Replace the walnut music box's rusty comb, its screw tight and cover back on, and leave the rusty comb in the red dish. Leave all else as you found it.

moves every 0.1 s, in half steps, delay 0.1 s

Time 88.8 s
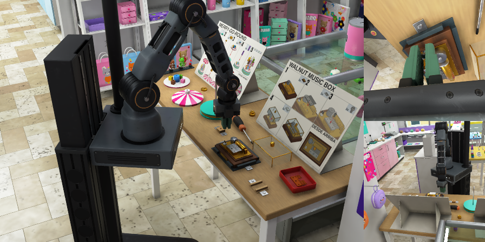C531 R537733631500600500597500523008e501608613

R508500440500412500500
R510500441500414500500
R510500441500412500500
R507500447500422500500
R506502456499434497500
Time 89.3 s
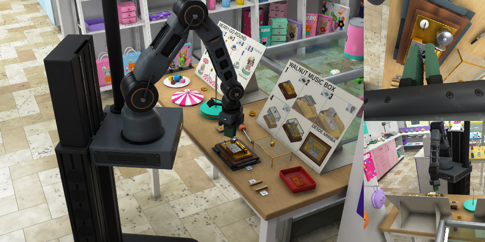C531 R540733615499600500549500587008e503607605

R505510471499452497500
R502518485500468500500
R501526494500480500500
R501528498500486500500
R500518500
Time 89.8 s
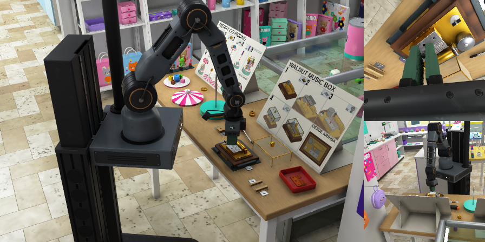C531 R540737607500600500509500600008e506609601

hold
hold
hold
R500502500
R500504500
R500506500
